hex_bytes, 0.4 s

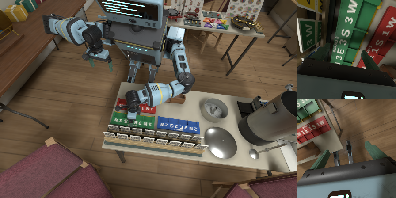R -249 591 625, 0 100 0, -96 0 26, 110. L -50 782 380, -3 100 -3, 6 3 100, 98. Base. Camera 833, 5 83 56, 100 -6 0

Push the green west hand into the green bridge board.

8008008008008008000008498056F1AFFAF82EF706800800800
